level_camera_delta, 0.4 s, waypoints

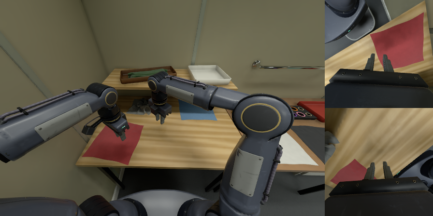R -12 431 381, 0 100 0, 71 0 -70, 24. L -187 420 277, 0 100 0, -82 0 57, 24. Base. Head 0 42. Camera 580, 0 67 74, 100 0 0

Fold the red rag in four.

R500523500 L500524500 B500500500 E500500
